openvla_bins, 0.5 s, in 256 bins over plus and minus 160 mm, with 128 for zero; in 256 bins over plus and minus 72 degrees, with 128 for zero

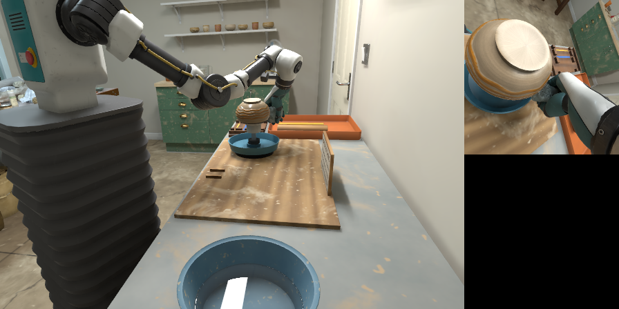R 170 -128 1114, 22 95 23, -52 -8 85, 0, tips 16 47 120, 23 59 125, 4 57 124, -12 53 121, -27 55 109. Base. Camera 412, -5 -93 -36

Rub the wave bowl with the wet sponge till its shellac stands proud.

122 99 129 135 126 116 0 128 128 128 128 128 128 128 128 128 128 128 128 128 128 128 128 128 128
